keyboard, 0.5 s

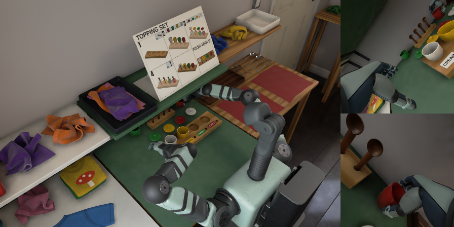R 51 1125 1307, -18 97 19, -65 -26 72, 57, tips 13 5 105, 18 75 105, 3 75 105, -11 70 102. L -57 1041 830, -17 97 18, 65 25 -72, 81, tips 12 8 104, 18 -86 105, 3 -87 105, -10 -87 103. Base. Camera 1165, -1 69 73, 100 1 0

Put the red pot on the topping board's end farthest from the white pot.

R> d7 r25 s8 i1 j1 x15
